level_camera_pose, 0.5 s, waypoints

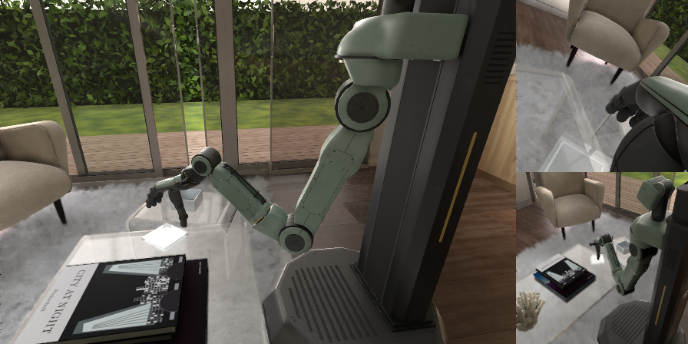R -311 506 821, -20 98 -3, -83 -15 54, 115, tips 20 -23 142, 27 136 144, 5 135 144, -17 137 140. Camera 1003, 0 40 92, 100 1 0
R422626455480598497417485554115t500500500i500500500m500500500r500500500

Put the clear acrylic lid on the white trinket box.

R415644458495600493416500554115t499500499i500500499m500501500
